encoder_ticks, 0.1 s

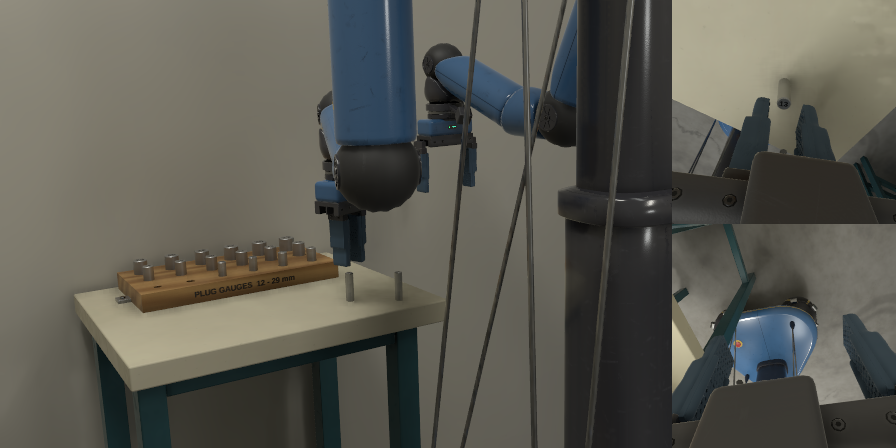R joints -4 17 96 0 -113 4, 526 -182 140, 0 0 -100, 0 -100 0, 94. L joints -20 -9 115 0 -105 42, 357 116 73, 0 0 -100, 38 -92 0, 25. Torso joints 807. Base. Camera -715 649 358, 89 -42 -19, -44 -90 -5
1999,2238,3141,2048,765,2097,94,1823,1941,3356,2048,849,2530,25,807,0,0,2048

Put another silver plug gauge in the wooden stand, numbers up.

1999,2238,3142,2048,764,2097,94,1824,1941,3346,2049,858,2528,25,807,0,0,2048
